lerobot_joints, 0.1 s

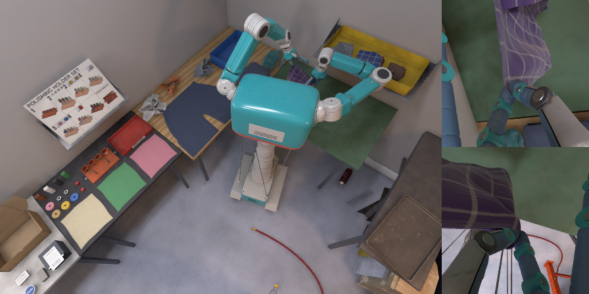R joints 77 58 -61 127 96 -96 -140, 349 -187 1139, 0 0 -100, -72 -69 0, 0, tips 0 -4 124, 83 0 119, 0 5 128, -85 0 118. L joints 152 15 -147 103 -138 -34 1, 406 -31 1196, 6 -44 -90, -100 -9 -3, 0, tips 0 2 124, 83 0 119, 0 -6 127, -85 0 117. Torso joints 578. Base. Camera -792 -85 2350, 40 22 -89, 35 -93 -8
{"right_j1.pos": 76.8, "right_j2.pos": 58.2, "right_j3.pos": -60.6, "right_j4.pos": 126.5, "right_j5.pos": 95.6, "right_j6.pos": -95.6, "right_j7.pos": -139.8, "right_grip.pos": 0, "right_thumb_x.pos": 0.0, "right_thumb_y.pos": -4.2, "right_thumb_z.pos": 124.4, "right_index_x.pos": 83.0, "right_index_y.pos": 0.0, "right_index_z.pos": 118.8, "right_middle_x.pos": 0.0, "right_middle_y.pos": 5.4, "right_middle_z.pos": 127.5, "right_ring_x.pos": -84.9, "right_ring_y.pos": 0.0, "right_ring_z.pos": 117.6, "left_j1.pos": 152.2, "left_j2.pos": 15.1, "left_j3.pos": -146.9, "left_j4.pos": 102.6, "left_j5.pos": -137.9, "left_j6.pos": -33.9, "left_j7.pos": 1.2, "left_grip.pos": 0, "left_thumb_x.pos": 0.0, "left_thumb_y.pos": 1.5, "left_thumb_z.pos": 124.2, "left_index_x.pos": 83.5, "left_index_y.pos": 0.0, "left_index_z.pos": 118.6, "left_middle_x.pos": 0.0, "left_middle_y.pos": -6.3, "left_middle_z.pos": 126.9, "left_ring_x.pos": -85.1, "left_ring_y.pos": 0.0, "left_ring_z.pos": 117.5, "t1.pos": 577.9, "forward.pos": 0.0, "left.pos": 0.0, "turn_left.pos": 0.0}

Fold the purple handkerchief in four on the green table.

{"right_j1.pos": 76.8, "right_j2.pos": 57.9, "right_j3.pos": -60.8, "right_j4.pos": 126.5, "right_j5.pos": 95.4, "right_j6.pos": -95.5, "right_j7.pos": -139.6, "right_grip.pos": 0, "right_thumb_x.pos": 0.0, "right_thumb_y.pos": 16.1, "right_thumb_z.pos": 111.5, "right_index_x.pos": 85.5, "right_index_y.pos": 0.0, "right_index_z.pos": 117.3, "right_middle_x.pos": 0.0, "right_middle_y.pos": -26.4, "right_middle_z.pos": 107.0, "right_ring_x.pos": -84.8, "right_ring_y.pos": 0.0, "right_ring_z.pos": 117.8, "left_j1.pos": 153.0, "left_j2.pos": 14.9, "left_j3.pos": -147.0, "left_j4.pos": 102.1, "left_j5.pos": -139.2, "left_j6.pos": -35.1, "left_j7.pos": 3.2, "left_grip.pos": 0, "left_thumb_x.pos": 0.0, "left_thumb_y.pos": -15.1, "left_thumb_z.pos": 113.3, "left_index_x.pos": 84.4, "left_index_y.pos": 0.0, "left_index_z.pos": 118.2, "left_middle_x.pos": 0.0, "left_middle_y.pos": 20.7, "left_middle_z.pos": 109.5, "left_ring_x.pos": -85.1, "left_ring_y.pos": 0.0, "left_ring_z.pos": 117.6, "t1.pos": 578.3, "forward.pos": 0.0, "left.pos": 0.0, "turn_left.pos": 0.0}
